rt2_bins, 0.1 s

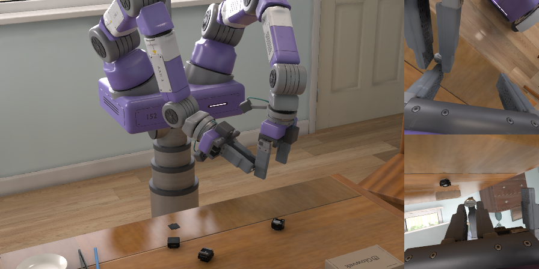R 547 -21 102, 78 45 -44, -50 87 0, 19. L 545 38 87, -15 -9 -98, -50 87 0, 94. Camera 1715 -679 691, -85 39 -36, 42 91 -2

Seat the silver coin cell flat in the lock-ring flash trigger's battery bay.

0 128 128 128 128 128 128 211 127 127 129 128 128 128 0
